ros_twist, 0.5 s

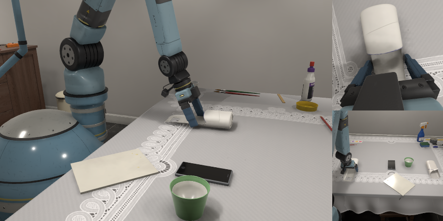R 497 -371 19, 30 -30 -91, -71 -70 0, 94. Camera -20 -1235 405, 39 86 -33, 91 -42 -1

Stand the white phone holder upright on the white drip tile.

twist: {linear: {x: -0.001, y: -0.001, z: 0.005}, angular: {x: 0.00, y: 0.00, z: 0.00}}
gripper: {position: 0.075}
